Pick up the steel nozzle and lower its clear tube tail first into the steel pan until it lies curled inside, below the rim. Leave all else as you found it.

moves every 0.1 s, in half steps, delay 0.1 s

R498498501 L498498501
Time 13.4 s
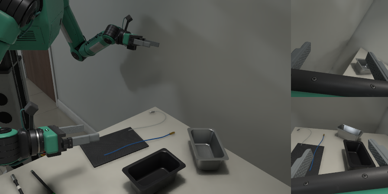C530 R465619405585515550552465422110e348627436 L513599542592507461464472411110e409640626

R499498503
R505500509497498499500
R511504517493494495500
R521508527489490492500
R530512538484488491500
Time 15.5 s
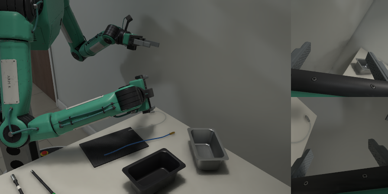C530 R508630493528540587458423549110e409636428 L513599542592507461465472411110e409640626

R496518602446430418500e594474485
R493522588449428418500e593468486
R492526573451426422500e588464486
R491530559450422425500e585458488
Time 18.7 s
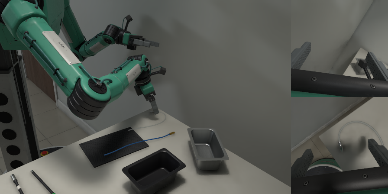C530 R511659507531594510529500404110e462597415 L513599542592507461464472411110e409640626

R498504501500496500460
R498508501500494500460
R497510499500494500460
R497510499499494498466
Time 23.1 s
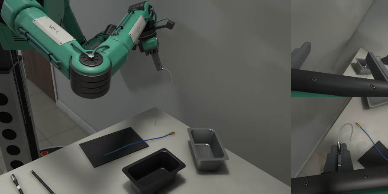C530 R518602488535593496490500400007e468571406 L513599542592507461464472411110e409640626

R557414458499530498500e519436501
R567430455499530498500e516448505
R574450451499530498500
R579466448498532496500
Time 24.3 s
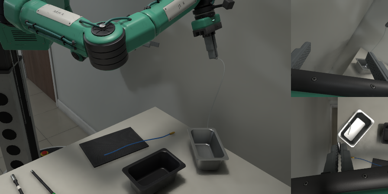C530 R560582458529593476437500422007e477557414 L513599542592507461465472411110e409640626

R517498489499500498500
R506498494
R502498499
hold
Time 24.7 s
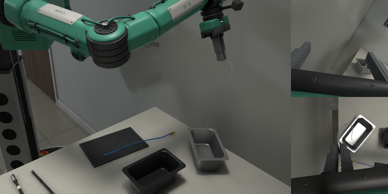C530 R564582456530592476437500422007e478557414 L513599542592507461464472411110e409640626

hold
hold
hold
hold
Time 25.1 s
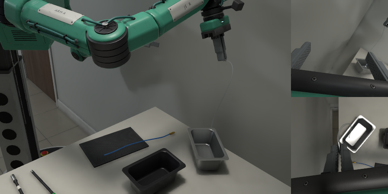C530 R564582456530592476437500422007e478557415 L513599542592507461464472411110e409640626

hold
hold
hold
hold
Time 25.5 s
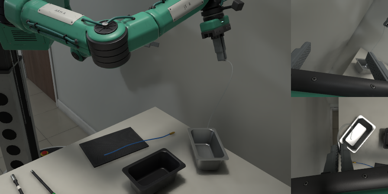C530 R564582456530592476437500422007e478557415 L513599542592507461464472411110e409640626

hold
hold
hold
hold
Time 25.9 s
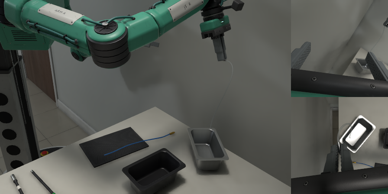C530 R564582456530592476437500422007e478557415 L513599542592507461464472411110e409640626

hold
R496496502
hold
hold
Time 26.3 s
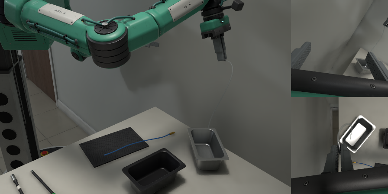C530 R564582456530592476437500422007e478557414 L513599542592507461464472411110e409640626

hold
hold
hold
hold
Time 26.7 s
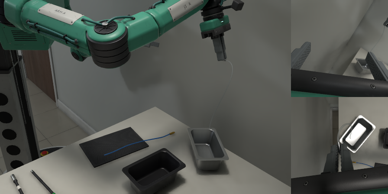C530 R564582456530592476437500422007e478557414 L513599542592507461464472411110e409640626

hold
hold
hold
hold
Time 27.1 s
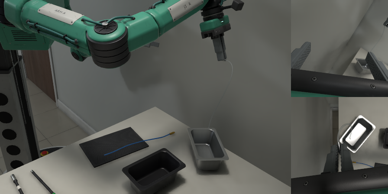C530 R564582456530592476437500422007e478557414 L513599542592507461464472411110e409640626

hold
hold
hold
hold
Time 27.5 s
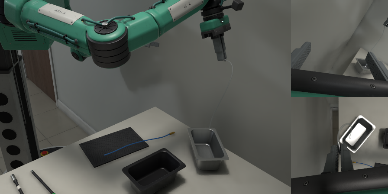C530 R564582456530592476437500422007e478557414 L513599542592507461464472411110e409640626

R495504503
R493514504
R489530506
R487542505
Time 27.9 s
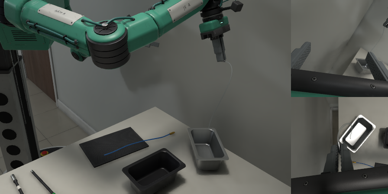C530 R563586457530592476437500422007e477558414 L513599542592507461464472411110e409640626

R482558505
R479570500
R478574489
R480572472
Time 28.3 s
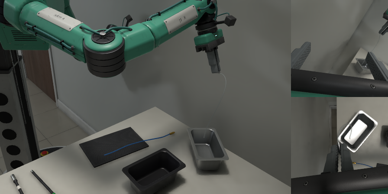C530 R560598457530592476437500422007e473565411 L513599542592507461464472411110e409640626

R483564452
R486554440e464514463
R489548433e464506463
R491548432
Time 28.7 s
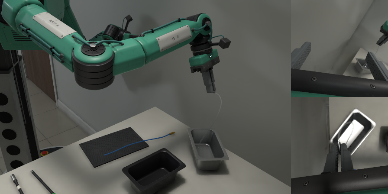C530 R557611446530592476437500422007e466568403 L513599542592507461464472411110e409640626

R491556441
R493566454500500500500
R496574472501500502500
R499580489502500504500
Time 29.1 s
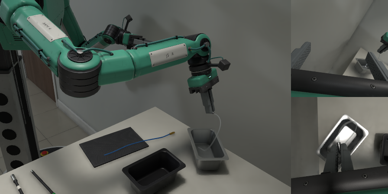C530 R556624435529593476437500422007e461572399 L513599542592507461464472411110e409640626

R501582506
R502580517503500501500
R504578525504500503500
R505574527
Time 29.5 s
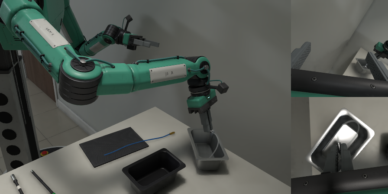C530 R557641436527594478437500422007e462579403 L513599542592508461464472411110e409640626

R504566528
R503560526501500502500
R501552522
R501546522
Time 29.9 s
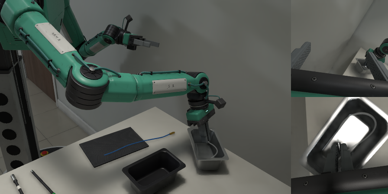C530 R558656441525594479437500422007e464585409 L513599542592507461464472411110e409640626

R501538518
R501528515
R500516509
R498508508
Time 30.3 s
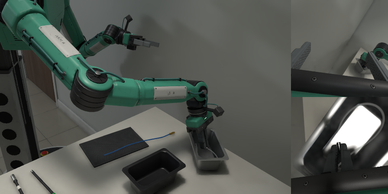C530 R558664444525594479437500422007e465588413 L513599542592507461465472411110e409640626

R497502504
hold
hold
hold
R498496501500500500512
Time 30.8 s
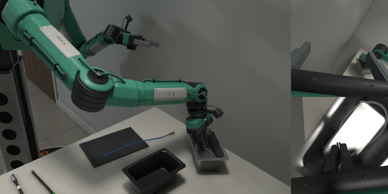C530 R558665444526594479437500422007e466589413 L513599542592507461464472411110e409640626

hold
hold
R496498502
R496494502
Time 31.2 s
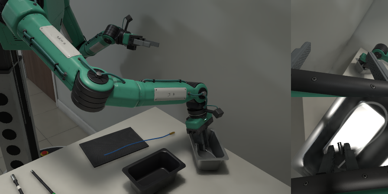C530 R558664444526594479437500422019e466589413 L513599542592507461464472411110e409640626

R498486501
R498468501
R498450501
R499430503e506468485
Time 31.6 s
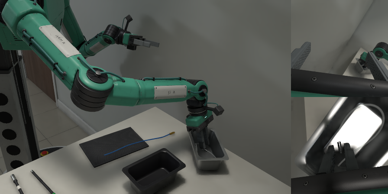C530 R558659444526594479437500422019e465587411 L513599542592507461464472411110e409640626

R498414501
R501406497
R508406493
R513404491
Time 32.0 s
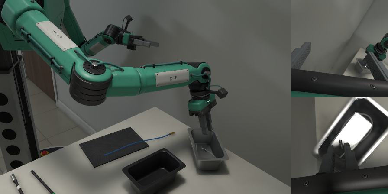C530 R559641444526594479437500422019e466579407 L513599542592507461464472411110e409640626

R514406488
R514412488
R512424489
R510442493
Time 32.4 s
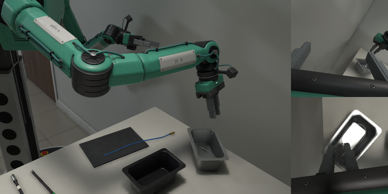C530 R563622441526594479437500422019e468572406 L513599542592507461464472411110e409640626

R506462494
R504478498
R500490500500500500500
hold
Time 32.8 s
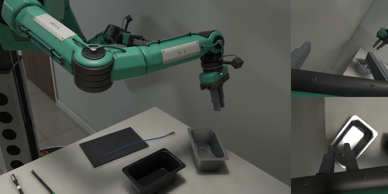C530 R564618440526594480437500422019e469570407 L513599542592507461464472411110e409640626

hold
hold
hold
hold
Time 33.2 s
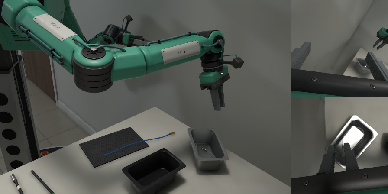C530 R564618440526595480437500422019e469570407 L513599542592507461464472411110e409640626

hold
hold
hold
hold
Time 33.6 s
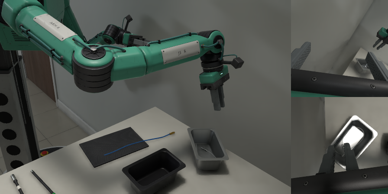C530 R564618440526595480437500422019e469570407 L513599542592507461464472411110e409640626

done
